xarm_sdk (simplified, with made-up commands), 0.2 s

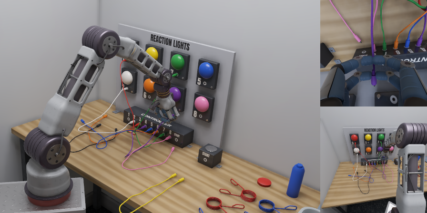R 645 -537 130, 14 -25 -96, 86 51 0, 0, tips 18 -5 128, 18 4 128, -18 10 128, -18 -11 129. Base. Camera -925 -73 893, 89 -24 -39, -23 -97 8
arm.set_servo_cartesian([645.2, -537.0, 130.0, -179.7, 16.5, 120.8])
arm.set_gripper_position(0)
arm.move_thumb(18.1, -5.5, 128.5)
arm.move_index(18.4, 3.9, 128.4)
arm.move_middle(-18.4, 10.5, 128.4)
arm.move_ring(-18.4, -11.0, 128.8)
base.move(0.0, 0.0, 0.0)

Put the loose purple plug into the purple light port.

arm.set_servo_cartesian([676.4, -538.3, 134.6, -180.0, 18.0, 125.0])
arm.set_gripper_position(3)
arm.move_thumb(18.1, 11.8, 114.0)
arm.move_index(18.4, -23.4, 104.3)
arm.move_middle(-18.4, -18.3, 105.1)
arm.move_ring(-18.4, 18.1, 105.4)
base.move(0.0, -0.1, 0.0)
